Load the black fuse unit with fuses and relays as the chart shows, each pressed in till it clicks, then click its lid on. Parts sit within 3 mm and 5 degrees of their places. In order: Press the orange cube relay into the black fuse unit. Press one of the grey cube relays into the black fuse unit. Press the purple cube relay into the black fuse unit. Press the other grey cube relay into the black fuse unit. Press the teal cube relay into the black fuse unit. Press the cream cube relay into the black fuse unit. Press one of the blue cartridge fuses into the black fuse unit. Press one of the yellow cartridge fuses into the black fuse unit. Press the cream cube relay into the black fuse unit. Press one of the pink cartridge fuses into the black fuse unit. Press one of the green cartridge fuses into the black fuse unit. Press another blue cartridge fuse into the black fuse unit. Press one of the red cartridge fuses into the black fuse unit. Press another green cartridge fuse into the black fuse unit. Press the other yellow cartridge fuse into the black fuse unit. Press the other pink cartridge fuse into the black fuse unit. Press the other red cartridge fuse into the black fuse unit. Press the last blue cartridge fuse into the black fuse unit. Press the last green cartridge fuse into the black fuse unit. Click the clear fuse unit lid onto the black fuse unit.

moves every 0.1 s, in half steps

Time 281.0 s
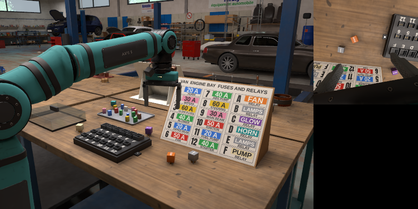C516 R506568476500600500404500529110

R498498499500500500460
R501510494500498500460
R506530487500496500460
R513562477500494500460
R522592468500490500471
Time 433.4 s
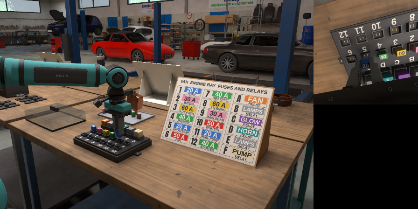C516 R462600492501600500422501562019

hold
R498498499
hold
hold
R497498501
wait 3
R498504499
R497510501
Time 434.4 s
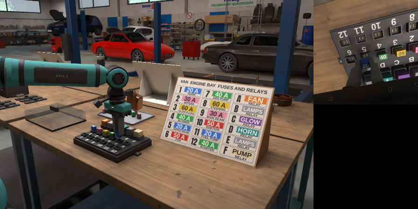C516 R462601492500600500422500562019

R497518501
R498522499
R498526499
R498528499
R497530501
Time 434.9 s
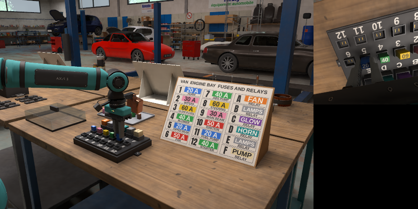C516 R462605492501600500422501562019

R497528501
hold
hold
R497504501
R497496501
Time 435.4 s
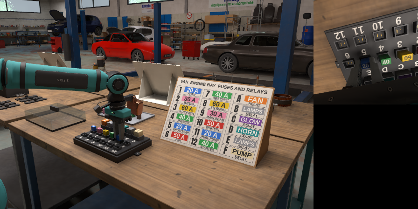C516 R462606492501600500422501562019

R496494500
hold
R496494500502500501500
hold
hold
hold
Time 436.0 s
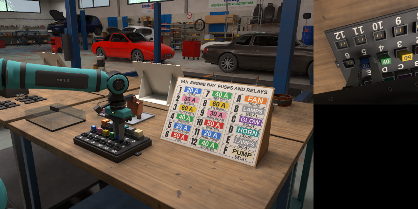C516 R462606492500600500422501562019

R497496501500500500510
R497498501500500500509
hold
hold
R498496499
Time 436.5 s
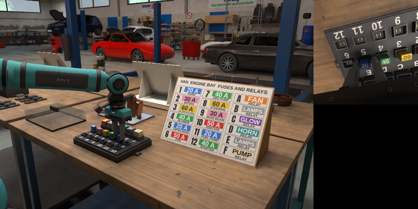C516 R462606493500600500422501562028

R498490499
R498474499
R498456504
R500448529500498500500
R502452563
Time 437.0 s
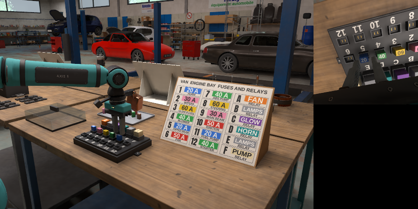C516 R462600495501600500421501562028

R504464604500496500500
R506476638502494501500
R506486657502492501500
R506494666502492501496
R507498669502492501500
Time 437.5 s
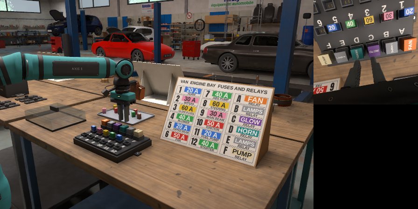C516 R464597522500600500419501558024

R506500671502492501500
R506500671502492501500
R506502671502492501500
R506502671502492501500
R506502671502492501500
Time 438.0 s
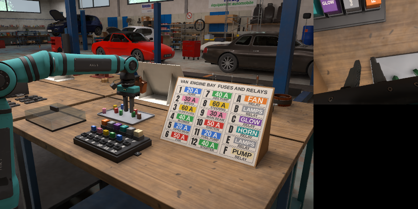C516 R465597555500600499416500554024

R506502671501492498500
R508504672501492498500
R508506672503492499500
R508512667502492501500
R507524654502492501500
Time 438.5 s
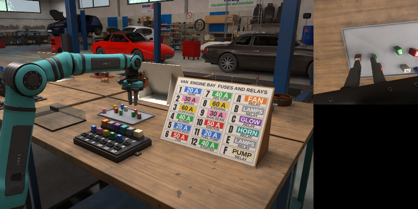C516 R467598589500600499413501549024

R506536633
R505544593
R501542554
R501530522
hold
